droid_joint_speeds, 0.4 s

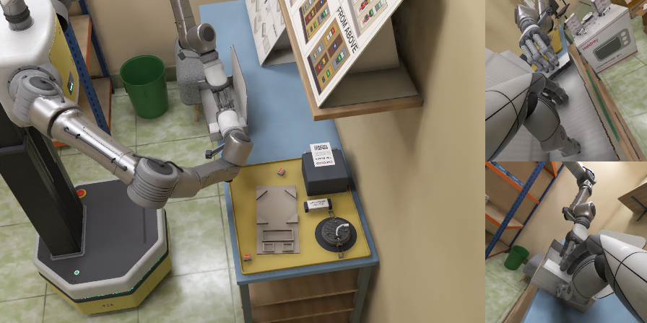R joints 61 57 -95 90 -3 40 59, 565 -99 843, -3 51 -86, -4 86 51, 26, tips 16 32 133, 25 72 135, 7 75 135, -11 75 131. L joints 88 49 -123 110 20 -7 57, 567 60 817, 11 0 -99, -20 98 -2, 80, tips 11 -3 134, 25 -99 135, 6 -99 135, -11 -99 131. Torso joints 697. Base. Camera 525 -1346 2170, 5 64 -77, 99 -14 -6

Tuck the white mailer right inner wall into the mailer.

[0.84, -0.18, -0.87, 0.15, -0.43, -0.53, 0.77, 0.80, -0.001, -0.011, 0.005, 0.001, 0.005, 0.000, 0.000, 0.000, 0.001, 0.000, -0.011, 0.000, -0.01, 0.00, 0.00, 0.00, 0.00, 0.00, 0.00, 0.37, 0.000, 0.000, 0.000, 0.000, 0.000, 0.000, 0.000, 0.000, 0.000, 0.000, 0.000, 0.000, 0.002, 0.000, 0.000, 0.000]
